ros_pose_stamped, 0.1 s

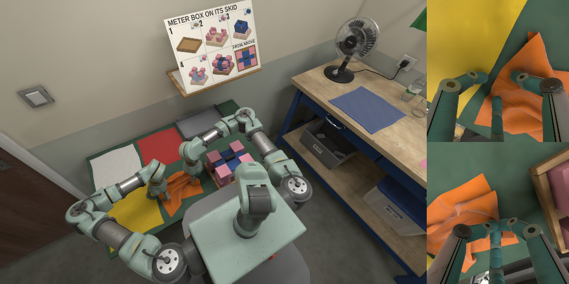R 409 -1 45, 0 0 -100, -86 -50 -1, 0, tips 0 -7 145, 8 4 145, -7 0 144. L 414 194 18, 0 14 -99, 87 -49 -6, 43, tips 0 30 147, 23 -13 147, -27 -18 147. Base. Camera -52 143 993, 51 -29 -81, -49 -87 0
right_pose: {position: {x: 0.4094, y: -0.0015, z: 0.0449}, orientation: {x: -0.867, y: 0.498, z: -0.001, w: 0.003}}
right_gripper: {position: 0.0000}
right_thumb: {thumb_x: 0.0000, thumb_y: -0.0073, thumb_z: 0.1448}
right_index: {index_x: 0.0078, index_y: 0.0042, index_z: 0.1451}
right_middle: {middle_x: -0.0074, middle_y: -0.0003, middle_z: 0.1441}
left_pose: {position: {x: 0.4139, y: 0.1937, z: 0.0176}, orientation: {x: -0.862, y: -0.502, z: -0.036, w: 0.058}}
left_gripper: {position: 0.0432}
left_thumb: {thumb_x: 0.0000, thumb_y: 0.0304, thumb_z: 0.1471}
left_index: {index_x: 0.0227, index_y: -0.0129, index_z: 0.1466}
left_middle: {middle_x: -0.0271, middle_y: -0.0177, middle_z: 0.1469}
base: {forward: 0.0000, left: 0.0000, turn_left: 0.000}

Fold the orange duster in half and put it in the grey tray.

right_pose: {position: {x: 0.4095, y: -0.0015, z: 0.0449}, orientation: {x: -0.867, y: 0.498, z: -0.001, w: 0.003}}
right_gripper: {position: 0.0253}
right_thumb: {thumb_x: 0.0000, thumb_y: 0.0142, thumb_z: 0.1301}
right_index: {index_x: -0.0208, index_y: -0.0120, index_z: 0.1203}
right_middle: {middle_x: 0.0210, middle_y: -0.0116, middle_z: 0.1209}
left_pose: {position: {x: 0.4120, y: 0.1916, z: 0.0143}, orientation: {x: -0.864, y: -0.499, z: -0.033, w: 0.063}}
left_gripper: {position: 0.0374}
left_thumb: {thumb_x: 0.0000, thumb_y: 0.0309, thumb_z: 0.1471}
left_index: {index_x: 0.0182, index_y: -0.0109, index_z: 0.1466}
left_middle: {middle_x: -0.0239, middle_y: -0.0141, middle_z: 0.1468}
base: {forward: 0.0000, left: 0.0001, turn_left: 0.000}
